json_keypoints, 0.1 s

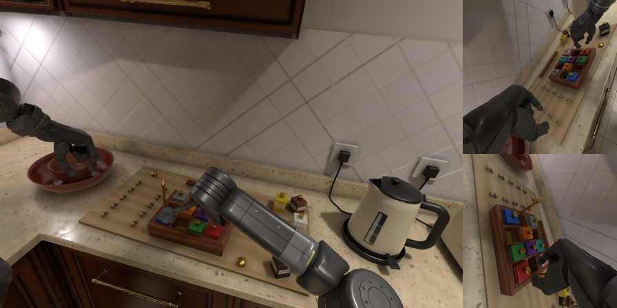R 507 -84 120, 23 -24 -94, 77 63 3, 10, tips 15 28 124, 15 61 126, 7 44 64, -11 42 57, -22 42 51. L 443 261 224, 0 0 -100, -87 50 0, 14, tips 15 -26 124, 15 -68 125, 7 -43 74, -10 -40 66, -22 -39 59. Base. Camera 46 -227 588, 85 20 -49, 28 -96 8
{"right": {"points": [478.8, -55.9, 232.8, 495.3, -93.7, 119.2, 518.3, -74.9, 120.1], "thumb": [14.8, 28.1, 124.3], "index": [15.3, 61.3, 126.1], "middle": [6.7, 44.4, 63.6], "ring": [-10.5, 42.4, 56.6], "little": [-22.2, 41.5, 51.4]}, "left": {"points": [443.2, 261.6, 343.5, 427.8, 269.5, 223.6, 457.5, 252.6, 223.5], "thumb": [15.1, -26.2, 124.3], "index": [15.0, -67.6, 125.5], "middle": [6.7, -43.4, 73.8], "ring": [-9.8, -39.9, 66.0], "little": [-21.7, -38.7, 59.1]}, "base": [0.0, 0.0, 0.000]}

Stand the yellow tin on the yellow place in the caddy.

{"right": {"points": [488.1, -61.4, 275.1, 501.1, -101.1, 161.2, 528.4, -79.2, 162.1], "thumb": [14.8, 26.1, 124.3], "index": [14.8, 68.5, 125.3], "middle": [6.7, 43.4, 70.6], "ring": [-9.5, 39.4, 60.6], "little": [-21.2, 39.5, 57.4]}, "left": {"points": [443.1, 261.5, 343.6, 427.5, 269.6, 223.6, 457.7, 252.3, 223.6], "thumb": [15.0, -25.9, 124.5], "index": [14.9, -67.3, 125.4], "middle": [6.6, -43.5, 73.2], "ring": [-9.8, -39.9, 65.9], "little": [-21.3, -38.8, 59.0]}}
